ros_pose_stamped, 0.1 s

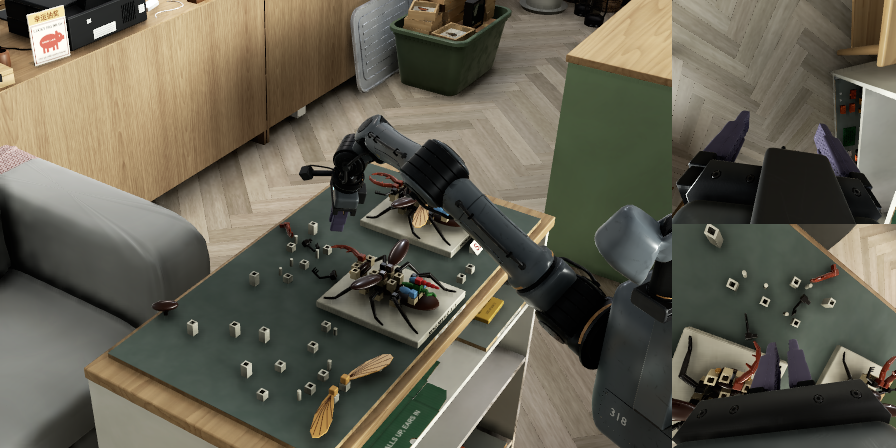R 130 -856 975, -2 -30 -95, -46 -84 28, 16. L 462 -37 707, 0 0 -100, 0 -100 0, 94. Base. Camera 1135 634 2110, -47 -70 -54, -84 55 2
right_pose: {position: {x: 0.1305, y: -0.8563, z: 0.9750}, orientation: {x: 0.959, y: -0.237, z: 0.025, w: 0.151}}
right_gripper: {position: 0.0160}
left_pose: {position: {x: 0.4616, y: -0.0369, z: 0.7068}, orientation: {x: 1.000, y: 0.000, z: 0.000, w: 0.000}}
left_gripper: {position: 0.0940}
base: {forward: 0.0000, left: 0.0000, turn_left: 0.000}

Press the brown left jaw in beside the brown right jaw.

right_pose: {position: {x: 0.1348, y: -0.8917, z: 0.9590}, orientation: {x: 0.897, y: -0.388, z: 0.069, w: 0.201}}
left_pose: {position: {x: 0.4618, y: -0.0368, z: 0.7067}, orientation: {x: 1.000, y: 0.000, z: 0.000, w: 0.000}}
base: {forward: 0.0000, left: 0.0001, turn_left: 0.000}
